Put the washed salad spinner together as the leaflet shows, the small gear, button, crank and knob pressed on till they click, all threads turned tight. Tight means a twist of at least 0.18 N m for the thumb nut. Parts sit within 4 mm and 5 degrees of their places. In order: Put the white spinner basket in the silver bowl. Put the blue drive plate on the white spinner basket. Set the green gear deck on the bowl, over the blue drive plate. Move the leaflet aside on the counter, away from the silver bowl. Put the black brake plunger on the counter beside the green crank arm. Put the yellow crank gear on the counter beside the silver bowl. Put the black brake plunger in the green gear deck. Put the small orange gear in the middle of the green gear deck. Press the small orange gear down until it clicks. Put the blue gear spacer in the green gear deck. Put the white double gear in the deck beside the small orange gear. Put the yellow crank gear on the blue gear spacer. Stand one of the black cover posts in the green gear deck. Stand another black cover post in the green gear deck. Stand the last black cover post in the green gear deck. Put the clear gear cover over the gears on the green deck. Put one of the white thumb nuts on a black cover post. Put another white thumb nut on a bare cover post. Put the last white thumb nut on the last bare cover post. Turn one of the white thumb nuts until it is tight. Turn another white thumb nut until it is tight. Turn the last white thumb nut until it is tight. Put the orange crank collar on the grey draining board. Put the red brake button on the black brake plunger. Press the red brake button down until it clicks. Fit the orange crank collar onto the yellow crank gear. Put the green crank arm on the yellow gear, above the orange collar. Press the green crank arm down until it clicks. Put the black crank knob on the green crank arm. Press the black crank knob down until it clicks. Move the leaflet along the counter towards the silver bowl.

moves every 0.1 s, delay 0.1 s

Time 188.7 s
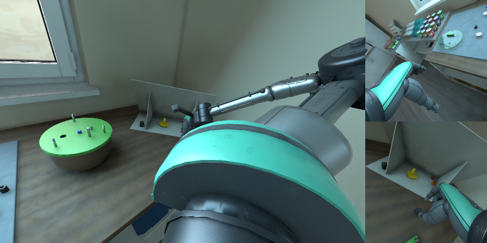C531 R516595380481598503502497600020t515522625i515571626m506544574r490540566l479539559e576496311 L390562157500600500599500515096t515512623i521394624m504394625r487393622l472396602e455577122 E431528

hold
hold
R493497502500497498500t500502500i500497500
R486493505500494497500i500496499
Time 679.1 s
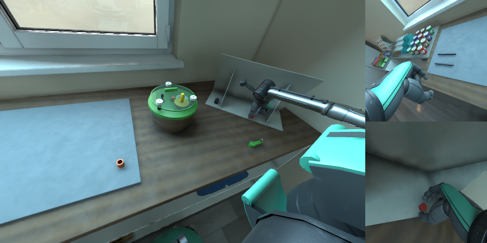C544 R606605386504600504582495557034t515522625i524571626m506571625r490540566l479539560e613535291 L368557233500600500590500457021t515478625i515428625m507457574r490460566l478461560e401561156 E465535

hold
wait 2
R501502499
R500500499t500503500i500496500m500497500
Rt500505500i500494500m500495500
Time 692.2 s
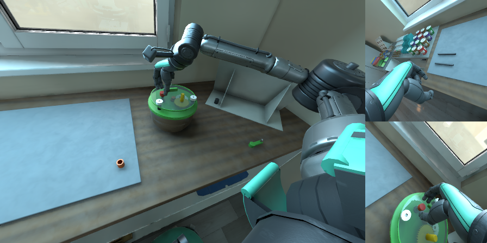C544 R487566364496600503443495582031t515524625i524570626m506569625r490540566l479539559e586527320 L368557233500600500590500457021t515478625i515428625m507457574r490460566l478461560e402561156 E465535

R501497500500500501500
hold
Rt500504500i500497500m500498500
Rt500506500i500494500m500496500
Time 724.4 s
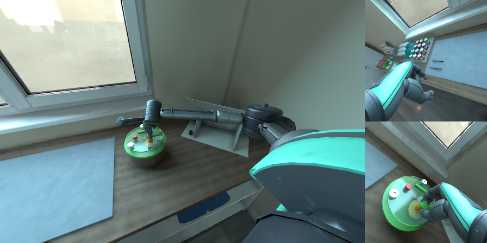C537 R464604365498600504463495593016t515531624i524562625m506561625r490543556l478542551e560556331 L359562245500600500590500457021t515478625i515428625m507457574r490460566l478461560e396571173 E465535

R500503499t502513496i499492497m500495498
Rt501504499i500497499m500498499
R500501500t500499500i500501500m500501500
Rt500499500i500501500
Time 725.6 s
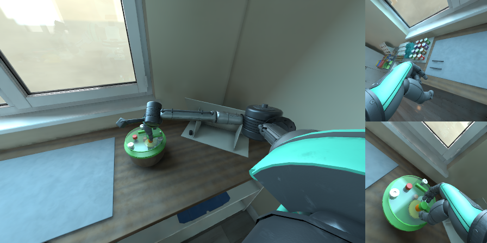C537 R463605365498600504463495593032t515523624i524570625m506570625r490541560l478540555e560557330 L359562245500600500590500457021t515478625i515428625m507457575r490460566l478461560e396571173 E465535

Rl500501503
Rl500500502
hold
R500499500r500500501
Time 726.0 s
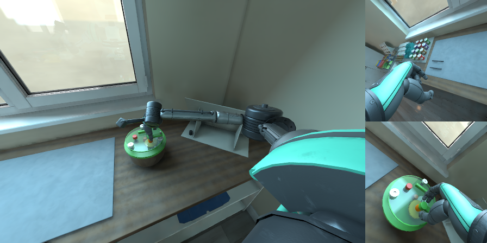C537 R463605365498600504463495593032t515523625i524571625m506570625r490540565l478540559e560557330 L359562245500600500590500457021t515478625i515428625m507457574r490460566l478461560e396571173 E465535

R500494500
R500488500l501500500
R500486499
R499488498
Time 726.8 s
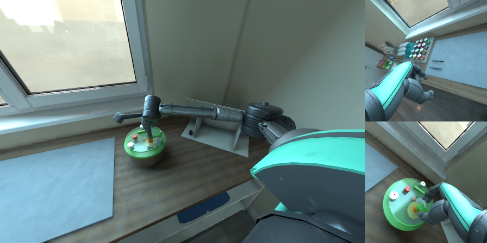C537 R463600364498600504463495593032t515523625i524571625m506570625r490540566l479539559e559555331 L359562245500600500590500457021t515478625i515428625m507457574r490460566l478461560e396571173 E465535

Rt500506500i500495500m500495500
Ri500495500m500495500
Rt500505500i500495500m500495500
Rt500505500i500495500m500495500
Ri500495500m500495500
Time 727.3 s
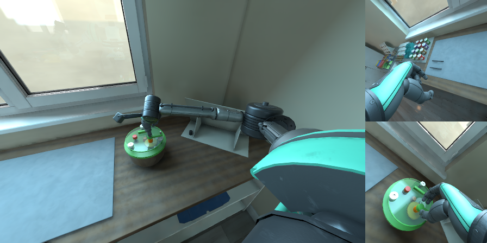C537 R463600364498600504463495593021t515529625i524565625m506565625r490540566l479539559e559555331 L359562245500600500590500457021t515478625i515428625m507457574r490460566l478461560e396571173 E465535

Rt500505500i500495500m500495500
Rt500505500i500495500m500495500
Rt500505500i500495500m500494500
Rt500505500i500494500m500494500
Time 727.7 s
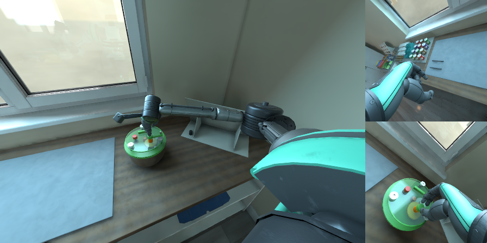C537 R463600364498600504463495593010t515535625i524559626m506559626r490540566l479539559e559555331 L359562245500600500590500457021t515478625i515428625m507457574r490460566l478461560e396571173 E465535

Rt500505500i500494500m500494500
Rt500505500i500494500m500495500
Rt500503499i500498499m500498499
R500502500t500508497i499495498m499495498r500500499l500500499
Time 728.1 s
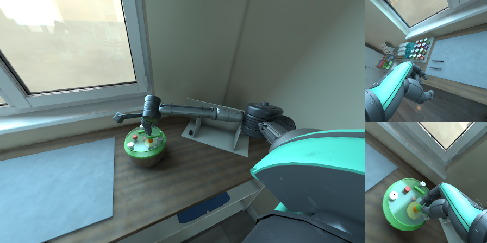C537 R463600364498600504463495593000t515540625i524553626m507552626r490540566l479539559e559555331 L359562245500600500590500457021t515478625i515428625m507457575r490460566l478461560e396571173 E465535

R500505500t501512496i498494498m499494497r500500497l500500497
R500506500i499494498l501500497
R501505500t500504499i500498499m500498499r500500497
Rr500500497l500500498
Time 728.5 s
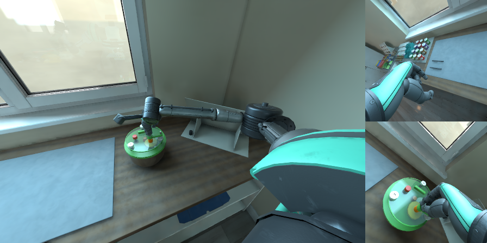C537 R463601364498600504463495593000t515543624i523551626m506550625r490540564l479540557e559556331 L359562245500600500590500457021t515478625i515428625m507457575r490460566l478461560e396571173 E465535

hold
Rr500501498l500501498
hold
Rr500502499
R500501500
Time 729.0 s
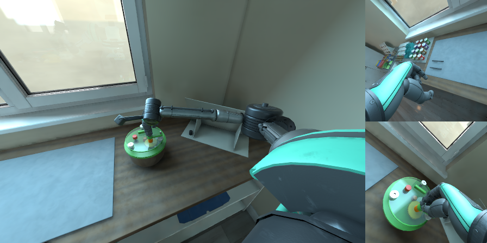C537 R463602364498600504463495593000t515542624i524551625m506550625r490541560l479541554e560556331 L359562245500600500590500457021t515478625i515428625m507457574r490460566l478461560e396571173 E465535

R500502500l500500501
hold
Rr500500501
hold
Rt501506498i499497499m500497498
R500502500t501511496i498494498m500494497r499500499l500500499
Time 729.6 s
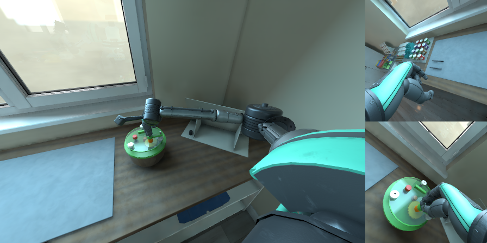C537 R463602364498600504463495593000t515543624i524551625m506551625r490542561l478541555e560556331 L359562245500600500590500457021t515478625i515428625m507457574r490460566l478461560e395571173 E465535

R500503500t501514495i498493498m499493497r499501497l500500498
R500505500m499493497
R500507500r500501497l501501498
R500509501t501510496i498495498m500495497l500501498
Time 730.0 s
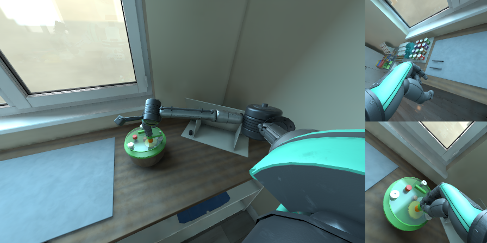C537 R463603364498600504463495593000t515544624i524550625m506550625r490542558l478541553e559556331 L359562245500600500590500457021t515478625i515428625m507457574r490460566l478461560e395571173 E465535

R500511501
R501513501
R501514501t502511496i498494498
R501516502t502512495i498494497m499494497
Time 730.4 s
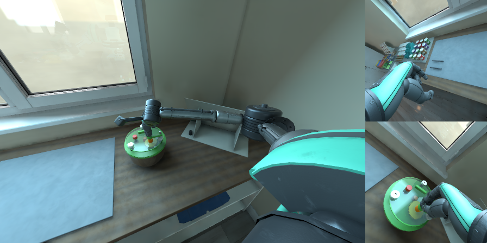C537 R462603365497600505463494593000t515544624i524550625m506550625r490543557l478542552e559557331 L359562245500600500590500457021t515478625i515428625m507457574r490460566l478461560e395571173 E465535

R501517502
R501518502
R501515502t502513495m500494497
R501510502r500501499
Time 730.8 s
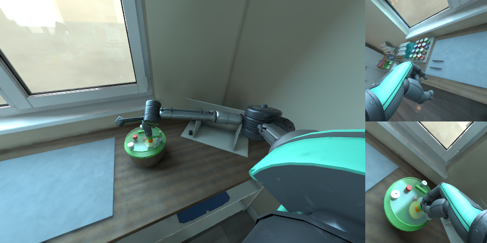C537 R462603365497600505463494593000t514544623i523550625m505550625r490543557l478542552e559557332 L359562245500600501590501457021t515478625i515428625m507457574r490460566l478461560e395571174 E465535

R501505502
R501501502l501500499
hold
R501501501
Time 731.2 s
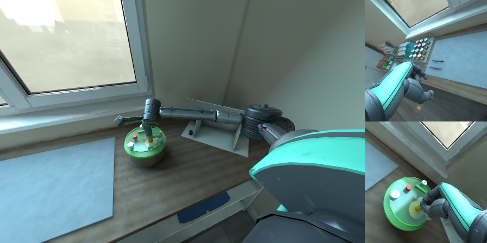C537 R463603364498600504463496593000t515544623i523550625m506550625r490543556l478542551e559557331 L359562245500600500590500457021t515478625i515428625m507457574r490460566l478461560e396571173 E465535

hold
R500501501
R500500501
R500498501
R500495501e500494502
R500491501
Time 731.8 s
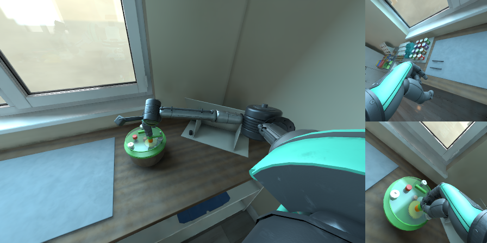C537 R463603364498600504463496593000t515544623i523550625m506550625r490543556l478542551e560557331 L359562245500600500590500457021t515478625i515428625m507457574r490460566l478461560e395571173 E465535

R500490500i498493498
R500493499
hold
R500500500
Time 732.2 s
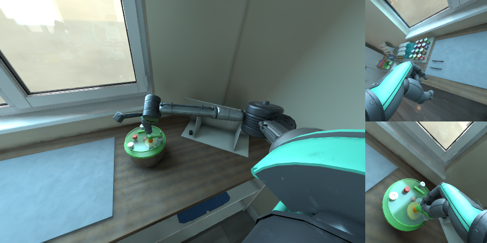C537 R463599364498600504463495593000t515544623i523550626m506550625r490543556l478542551e560554331 L359562245500600500590500457021t515478625i515428625m507457574r490460566l478461560e395571173 E465535

hold
Rt501509497i499495498m500496498r500500499l500501499
Rt501503500i500498499m500499500
Rt503501500i501500500m500501500
Rt524512495i506528504m501513505r500498503l500499501
Rt541525484i507561496m501551507r500497531l502495514
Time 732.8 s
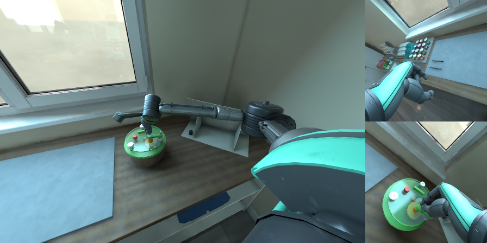C537 R463599364498600504463495593000t515543624i524551626m506550625r490543555l478543550e559554331 L359562245500600500590500457021t515478625i515428625m507457574r490460566l478461560e395571173 E465535

Rt545538470i505582477m500580494r496529562l497507542
Rt525544460i502567468m497582477r490585552l487548551
Rt501540462i497537473m497556470r491602516l480585521
Rt493525477i496515486m498525480r497574485l483570499
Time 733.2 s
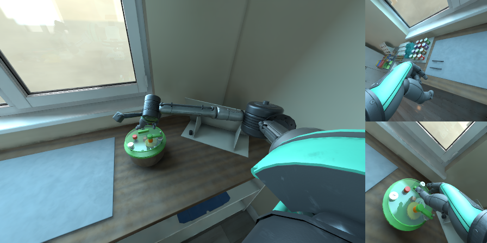C537 R463599364498600504463495593035t564578598i531630611m506626624r486567617l476547591e559554331 L359562245500600500590500457021t515478625i515428625m507457574r490460566l478461560e395571173 E465535

Rt495510490i497503496m500506494r501528483l492531489
Rt498498503i499494506m500477515r502496503l499504496
Rt494488513i502485513m500420516r503446518l502483509
Rt485482518i501472521m501394478r506405493l512441505
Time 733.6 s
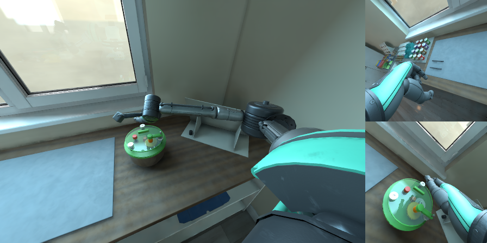C537 R463599364498600504463495593027t558602576i527641599m505646609r483638604l459614593e559554331 L359562245500600500590500457021t515478625i515428625m507457574r490460566l478461560e395571173 E465535

Rt477480514i502479515m501418442r507411453l517423474
Rt480489507i500485508r504450442l514443454
Rt489495501i500491504m500496472l508478459
Rt497498500m500501493l504499483
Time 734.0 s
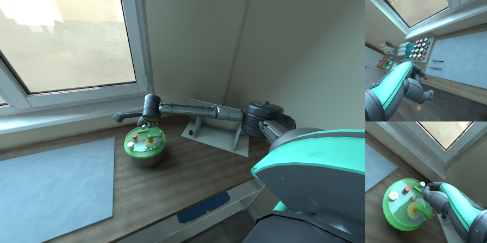C537 R463599364498600504463495593000t536582594i529615619m505540571r490537574l475538575e559554331 L359562245500600500590500457021t515478625i515428625m507457574r490460566l478461560e395571173 E465535

Rm500500498r500501494l501501495
R503498503t500497500l500501496
R509497507500502500500t500497501
R517499513500506500500l500500499
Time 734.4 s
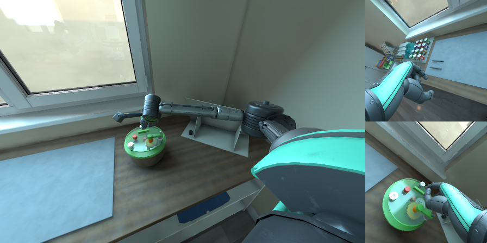C537 R463599365498600504463495593000t533580594i529610622m505540564r490537560l478538556e560554331 L359562245500600500590500457021t515478625i515428625m507457574r490460566l478461560e396571173 E465535

R524506519500511500500
R528511523500515499500
R528514523501517499500
R526514521501519499500
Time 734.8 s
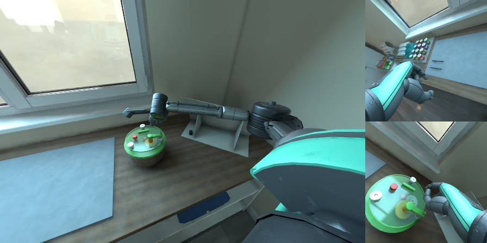C537 R472601372499600504476496597000t533578594i529610622m505540564r490538559l478538555e564554330 L359562245500600500590500457021t515478625i515428625m507457574r490460566l478461560e395571173 E465535

R525514519501519499500
R523512519501519499500
R522513518501519499500e497501500
R521513518500520500500
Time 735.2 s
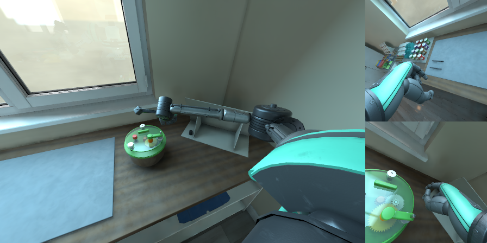C537 R483607380502600505503495600000t533578594i529610622m505540564r490538559l478538555e565556329 L359562245500600500590500457021t515478625i515428625m507457574r490460566l478461560e395571173 E465535

R521512518500520499500
R522514517500519499500
R522514517501519499500
R523517518501519499500
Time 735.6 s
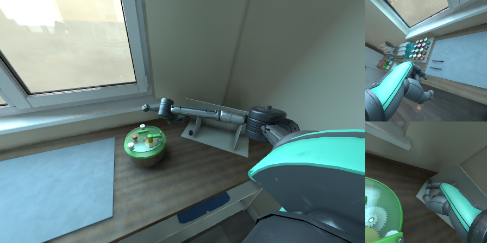C537 R492613388504600504531495595000t533578594i529610622m505540564r490538559l478538555e562558330 L359562245500600500590500457021t515478625i515428625m507457575r490460566l478461560e396571173 E465535

R523520519501519499500
R522523519500518499500
R521525517500516499500
R516525513501512499500
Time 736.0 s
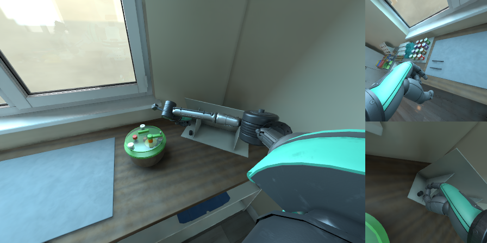C537 R501621396506600503555495583000t533578594i529610622m505540564r490538559l478538555e558561329 L359562245500600500590500457021t515478625i515428625m507457574r490460566l478461560e396571173 E465535

R510522508501507500500
R504515504
R502507501500501500500
hold
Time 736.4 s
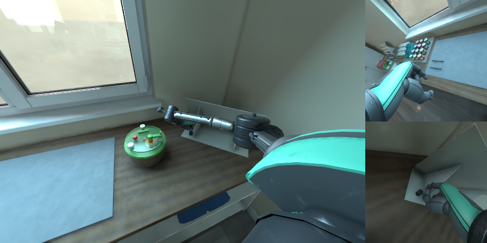C537 R506630399506600502565494576000t533578594i529610622m505540564r490538559l478538555e554564329 L359562245500600500590500457021t515478625i515428625m507457574r490460566l478461560e396571173 E465535

hold
hold
R503505502
R506511504e500500500
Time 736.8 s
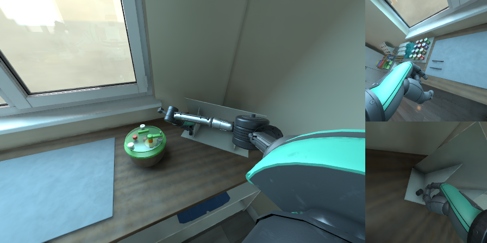C537 R506631399506600502565494576000t533578594i529610622m505540564r490538559l478538555e554565329 L359562245500600500590500457021t515478625i515428625m507457574r490460566l478461560e396571173 E465535

R508516505
R509517506
R506516504
R504514502
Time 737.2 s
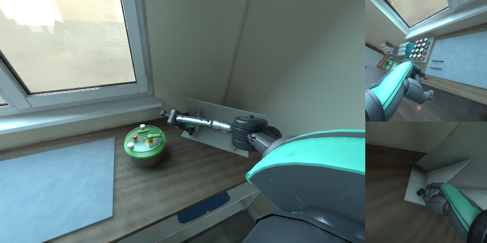C537 R509638402507600502565494576000t533578594i529610622m505540564r490538559l478538555e553565328 L359562245500600500590500457021t515478625i515428625m507457574r490460566l478461560e396571173 E465535

R502510501
R501507500
hold
hold
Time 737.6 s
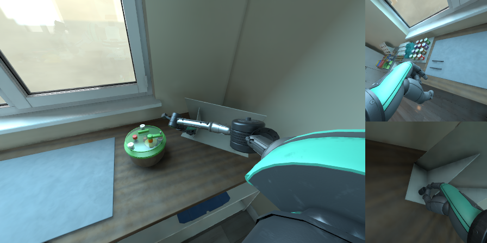C537 R510642402507600502565494576000t533578594i529610622m505540564r490538559l478538555e552567328 L359562245500600500590500457021t515478625i515428625m507457574r490460566l478461560e396571173 E465535

hold
R500501500
hold
R498501499
R497501499
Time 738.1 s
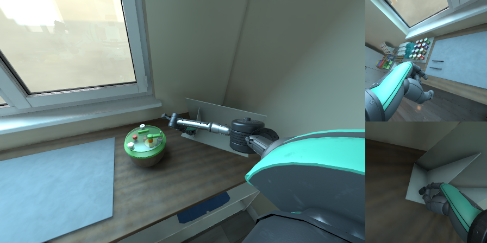C537 R510642402507600502565494576000t533578594i529610622m505540564r490538559l478538555e552567327 L359562245500600500590500457021t515478625i515428625m507457574r490460566l478461560e396571173 E465535

R495501499
R495500500
R496500500
hold
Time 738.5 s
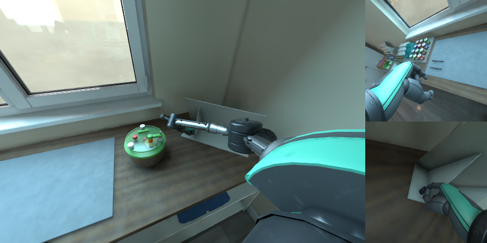C537 R508642402507600502565494576000t533578594i529611621m505540564r490538559l478538555e550568327 L359562245500600500590500457021t515478625i515428625m507457575r490460566l478461560e396571173 E465535

hold
Ri500498500
hold
R499501500
R498501499
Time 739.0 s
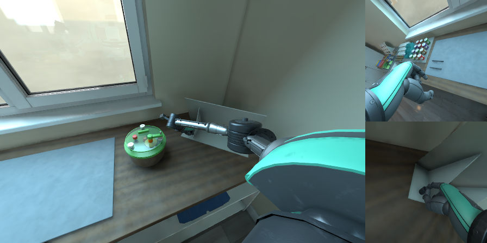C537 R508642402507600502565494576000t533578594i529610621m505540564r490538559l478538555e550568327 L359562245500600500590500457021t515478625i515428625m507457574r490460566l478461560e395571173 E465535

R495501499i500498501
R493501499i501497501
R491500499
R490500499500500500500
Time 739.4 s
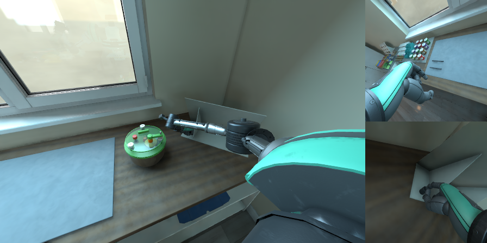C537 R506642401507600502565494576000t533578594i528611621m505540564r490538559l478538555e548568327 L359562245500600500590500457021t515478625i515428625m507457574r490460566l478461560e395571173 E465535

R489501498i500497502
R489501498i500496502
R490500499i500497502
R491500499
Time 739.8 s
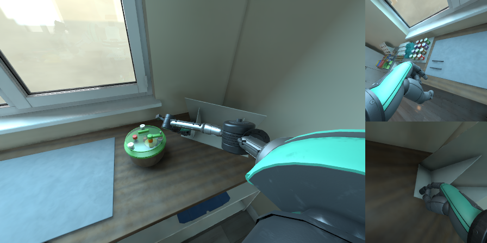C537 R502642401507600503565493576000t533578594i529610621m505540564r490538559l478538555e544569327 L359562245500600500590500457021t515478625i515428625m507457575r490460566l478461560e396571173 E465535

R493501499
R495501499i500498500
hold
R499501500
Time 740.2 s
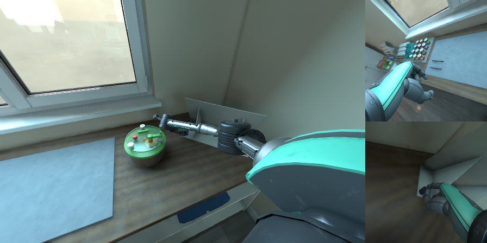C537 R499642400507600503565493576000t533578594i529610622m505540564r490538559l478538555e542569327 L359562245500600500590500457021t515478625i515428625m507457574r490460566l478461560e396571173 E465535

hold
hold
R500494500
R500486500
